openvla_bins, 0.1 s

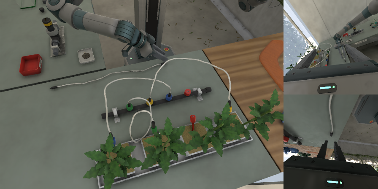R 111 -195 825, 68 21 70, -24 -84 49, 27. L 335 -388 598, -90 42 -3, -32 -62 71, 128. Camera 676, 1 -50 -87

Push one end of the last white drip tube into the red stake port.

128 128 128 128 128 128 55 128 128 128 128 128 128 255
